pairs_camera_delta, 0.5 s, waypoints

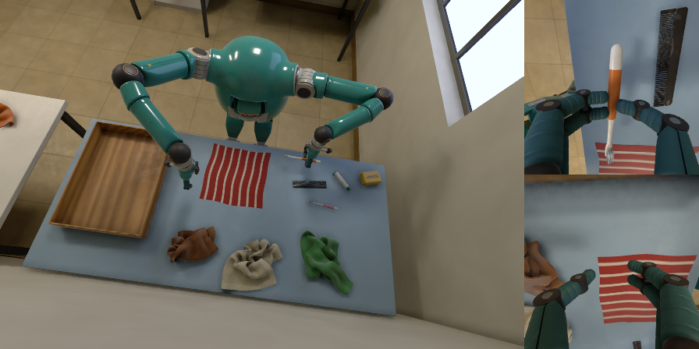R -295 16 1008, -10 37 93, 12 -92 38, 45, tips 0 -32 145, 12 30 146, -12 30 146. L 221 -74 1192, -11 37 92, -14 91 -39, 8, tips 0 14 130, 12 -11 130, -12 -10 130. Base. Camera 1117, 10 -37 -92

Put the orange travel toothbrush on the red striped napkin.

R: position x=+0 y=+0 z=+0 rotation rx=-0.2 ry=+0.0 rz=+0.0 grip=-1 thumb thumb_x=+0 thumb_y=+0 thumb_z=+0 index index_x=+0 index_y=+0 index_z=+0 middle middle_x=+0 middle_y=+0 middle_z=+0 | L: position x=-178 y=+39 z=-37 rotation rx=+0.0 ry=+0.2 rz=-1.5 grip=-8 thumb thumb_x=+0 thumb_y=-3 thumb_z=-2 index index_x=+0 index_y=+3 index_z=-1 middle middle_x=+0 middle_y=+2 middle_z=-1
